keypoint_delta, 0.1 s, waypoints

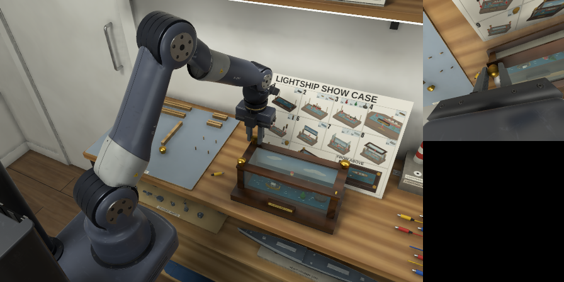R 90 734 844, 0 100 0, 87 0 -49, 24. Base. Camera 877, -4 66 75, 100 6 0

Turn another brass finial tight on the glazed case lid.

R499501499531499498468499503 B500500500
